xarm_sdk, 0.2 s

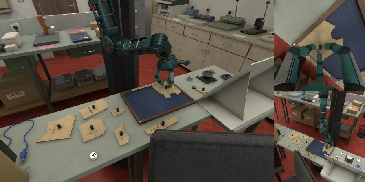R 108 365 43, -1 5 -100, 91 -42 -3, 28, tips 0 -22 153, 21 12 152, -18 11 152. Base. Camera 750 432 463, -75 -28 -60, -33 94 -3
arm.set_servo_cartesian([107.7, 364.7, 43.2, -178.0, -2.5, 65.1])
arm.set_gripper_position(161)
arm.move_thumb(0.0, -21.6, 152.8)
arm.move_index(21.0, 12.1, 152.2)
arm.move_middle(-18.2, 10.5, 152.0)
base.move(0.0, 0.0, 0.0)

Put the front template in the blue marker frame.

arm.set_servo_cartesian([123.0, 349.8, 60.2, -176.1, -7.7, 62.4])
arm.set_gripper_position(171)
arm.move_thumb(0.0, -23.2, 152.8)
arm.move_index(20.0, 11.1, 152.2)
arm.move_middle(-19.8, 11.4, 152.1)
base.move(-0.1, 0.0, 0.0)
